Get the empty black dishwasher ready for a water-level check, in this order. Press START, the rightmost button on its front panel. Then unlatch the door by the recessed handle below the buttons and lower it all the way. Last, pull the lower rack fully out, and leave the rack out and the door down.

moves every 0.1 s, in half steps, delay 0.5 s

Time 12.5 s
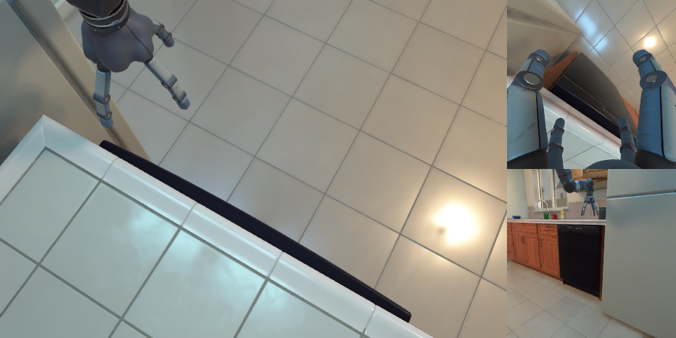C570 R453649342500600500586500450150t500414647i586500647m500586647r414500647e484606398

hold
Rt500508503i496500502m500496502r504500502
Rt500537510i481501507m500481507r519501507
Rt500568507i458503510m499458510r542502510
Rt500589489i447504507m499447507r553502507
Rt500576476i453503502m499453502r547502502
Rt500543479
Ri491501499m500492499r509501499
Rt500506495i499500499m500501500r501500499
Rt500499500i491499491m501491491r505499492
Rt500486508i494497474m501485473r510498474
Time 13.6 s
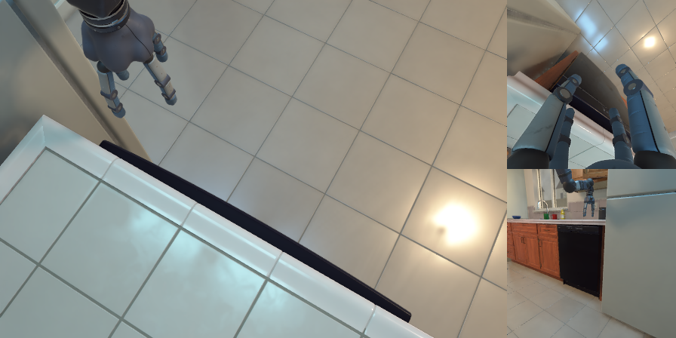C570 R453649342500600500586500450052t500482655i550503657m499550657r450502657e484606398

Rt500480510i497496459m501493458r502498459
Rt500480510i508497464m501497461r494498465
Rt500483508m501495472r490499478
Rt500493502m500503488
Ri503500497
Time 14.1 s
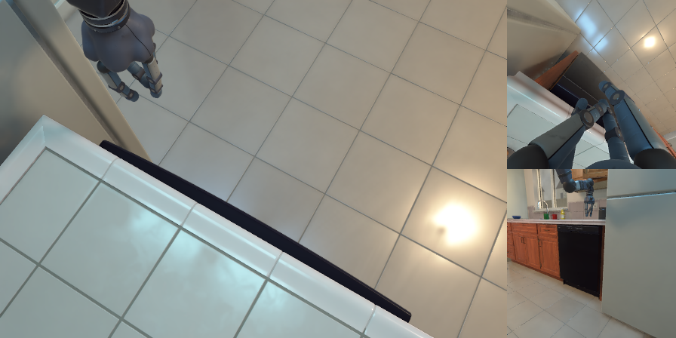C570 R453649342500600500586500450000t500522637i521504654m499527655r478503654e484606398

Rt500499501
R502498501494502504500i501500499r499500499
R502496501485506508500m500500499
R505496503477510511500
R505494503471512513500
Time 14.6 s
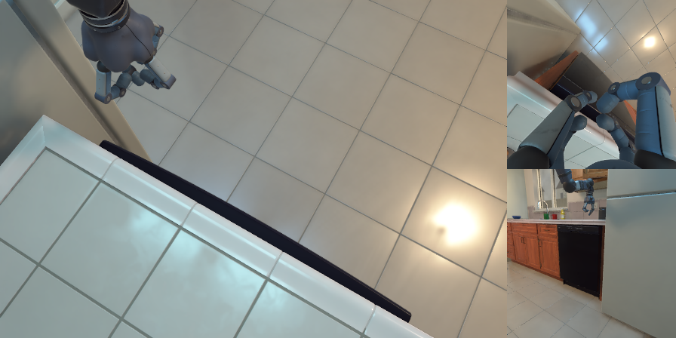C570 R453649342500600500586500450005t500501646i521500610m500522612r478500609e484606398

R507494504469514513500
R506492501469518513500
R508492502468518511500
R508490502467518508500
R508490502468520506500
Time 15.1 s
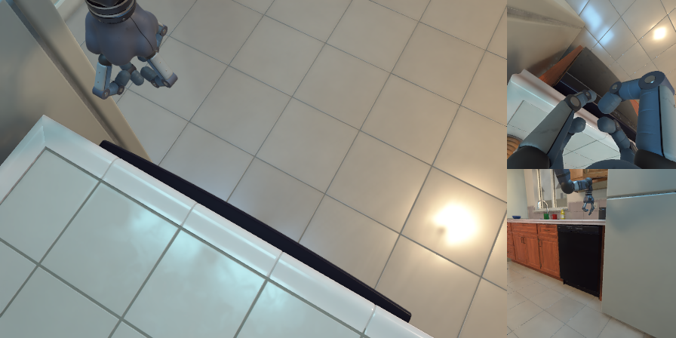C570 R453648341495599490584499446008t500500647i523500608m500523608r477500608e487609403

R507490499467520504500
R509490500468520502500
R510490503467520499500
R509488500467520499500
R509488500468518497500
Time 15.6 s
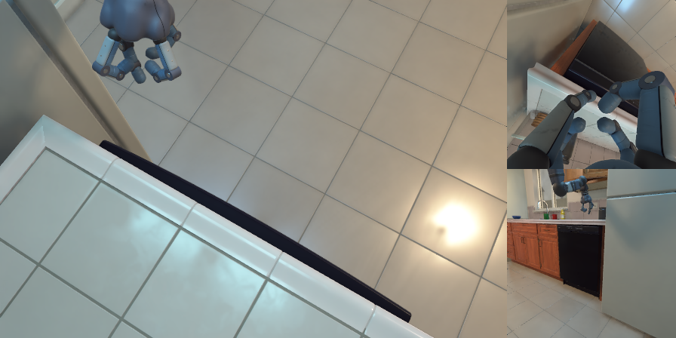C570 R455646341481591464576490435007t500500647i523500608m500523608r477500608e495616418

R509488500467518495500
R511488501466518492500
R511488501466516492500
R510486498466514492500
R509486500464512491500
